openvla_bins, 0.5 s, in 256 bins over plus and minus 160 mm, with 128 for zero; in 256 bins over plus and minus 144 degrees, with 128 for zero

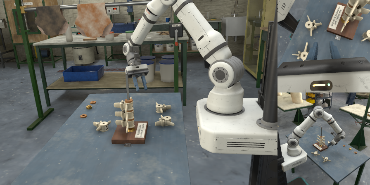R 14 -21 1267, 25 92 -29, -94 16 -29, 31. Base. Camera 557, -6 -94 -33

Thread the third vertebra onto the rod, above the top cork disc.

186 157 206 130 129 129 72 128 128 128
